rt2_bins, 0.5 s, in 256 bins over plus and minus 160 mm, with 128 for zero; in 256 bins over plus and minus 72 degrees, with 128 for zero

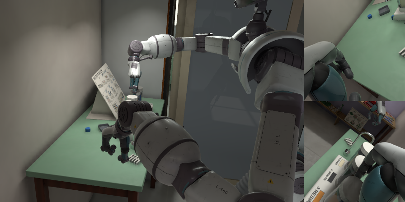R 632 -342 204, 0 0 -100, -12 99 1, 39, tips 21 17 153, 21 98 155, 9 55 93. L 562 250 134, 0 0 -100, -85 53 0, 18, tips 24 -31 133, 25 -86 136, 9 -54 93. Base. Camera 315 1028 663, 15 -93 -34, -98 -18 6

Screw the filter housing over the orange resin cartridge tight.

0 127 128 128 128 128 229 173 128 128 128 128 128 128 128 128 128 128 128 128 128 128 128 216 128 128 128 128 128 128 128 128 128 128 128 128
